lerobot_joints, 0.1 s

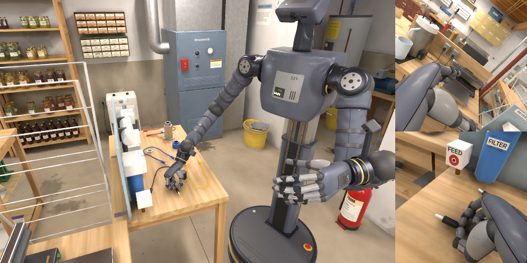R joints 5 36 -26 83 -148 27 -137, 527 -271 -2, 15 42 -90, 97 -25 5, 0, tips 18 37 106, 19 52 108, 7 45 63, -10 43 56, -22 42 51. L joints 22 15 24 108 68 -74 37, 577 264 425, 29 -93 -24, -96 -28 -9, 96, tips 15 12 123, 21 -106 124, 4 -106 125, -13 -107 122, -28 -104 102. Torso joints 793. Base. Camera 1037 471 766, -59 -67 -45, -75 67 -1
{"right_j1.pos": 4.5, "right_j2.pos": 36.4, "right_j3.pos": -26.1, "right_j4.pos": 83.3, "right_j5.pos": -148.1, "right_j6.pos": 26.9, "right_j7.pos": -137.0, "right_grip.pos": 0, "right_thumb_x.pos": 18.3, "right_thumb_y.pos": 36.9, "right_thumb_z.pos": 106.1, "right_index_x.pos": 19.3, "right_index_y.pos": 52.2, "right_index_z.pos": 108.4, "right_middle_x.pos": 6.5, "right_middle_y.pos": 44.9, "right_middle_z.pos": 62.6, "right_ring_x.pos": -10.0, "right_ring_y.pos": 43.0, "right_ring_z.pos": 55.9, "right_little_x.pos": -21.9, "right_little_y.pos": 41.9, "right_little_z.pos": 50.6, "left_j1.pos": 22.0, "left_j2.pos": 15.3, "left_j3.pos": 24.2, "left_j4.pos": 107.7, "left_j5.pos": 68.0, "left_j6.pos": -74.4, "left_j7.pos": 37.3, "left_grip.pos": 100, "left_thumb_x.pos": 15.0, "left_thumb_y.pos": 12.0, "left_thumb_z.pos": 123.1, "left_index_x.pos": 21.1, "left_index_y.pos": -105.6, "left_index_z.pos": 124.2, "left_middle_x.pos": 4.0, "left_middle_y.pos": -106.2, "left_middle_z.pos": 125.3, "left_ring_x.pos": -12.6, "left_ring_y.pos": -106.9, "left_ring_z.pos": 121.5, "left_little_x.pos": -28.1, "left_little_y.pos": -104.4, "left_little_z.pos": 102.2, "t1.pos": 792.7, "forward.pos": 0.0, "left.pos": 0.0, "turn_left.pos": 0.0}

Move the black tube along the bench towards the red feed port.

{"right_j1.pos": 4.5, "right_j2.pos": 36.4, "right_j3.pos": -26.1, "right_j4.pos": 83.3, "right_j5.pos": -148.1, "right_j6.pos": 26.9, "right_j7.pos": -137.0, "right_grip.pos": 0, "right_thumb_x.pos": 18.3, "right_thumb_y.pos": 35.9, "right_thumb_z.pos": 106.1, "right_index_x.pos": 19.3, "right_index_y.pos": 55.2, "right_index_z.pos": 106.4, "right_middle_x.pos": 6.5, "right_middle_y.pos": 43.9, "right_middle_z.pos": 68.6, "right_ring_x.pos": -10.0, "right_ring_y.pos": 43.0, "right_ring_z.pos": 59.9, "right_little_x.pos": -20.9, "right_little_y.pos": 39.9, "right_little_z.pos": 53.6, "left_j1.pos": 22.0, "left_j2.pos": 15.3, "left_j3.pos": 24.3, "left_j4.pos": 107.7, "left_j5.pos": 68.0, "left_j6.pos": -74.4, "left_j7.pos": 37.3, "left_grip.pos": 100, "left_thumb_x.pos": 15.0, "left_thumb_y.pos": 12.0, "left_thumb_z.pos": 123.1, "left_index_x.pos": 21.1, "left_index_y.pos": -105.6, "left_index_z.pos": 124.2, "left_middle_x.pos": 4.0, "left_middle_y.pos": -106.2, "left_middle_z.pos": 125.3, "left_ring_x.pos": -12.6, "left_ring_y.pos": -106.9, "left_ring_z.pos": 121.5, "left_little_x.pos": -28.1, "left_little_y.pos": -104.4, "left_little_z.pos": 102.2, "t1.pos": 792.7, "forward.pos": 0.0, "left.pos": 0.0, "turn_left.pos": 0.0}
